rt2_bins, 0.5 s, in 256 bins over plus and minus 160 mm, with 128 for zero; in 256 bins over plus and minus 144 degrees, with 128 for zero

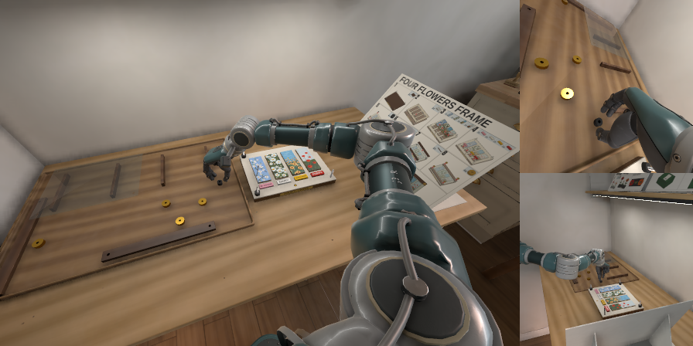R 578 -236 42, -1 0 -100, 83 56 -1, 30, tips 15 24 124, 24 70 126, 6 69 125, -10 41 66, -22 39 59. Base. Head -38 46. Camera 116 -54 560, 55 -42 -72, -61 -79 0

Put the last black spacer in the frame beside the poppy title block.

0 128 128 112 128 128 128 206 128 132 128 129 123 128 128 123 128 128 128 128 128 128 128 128 128 128 128 128
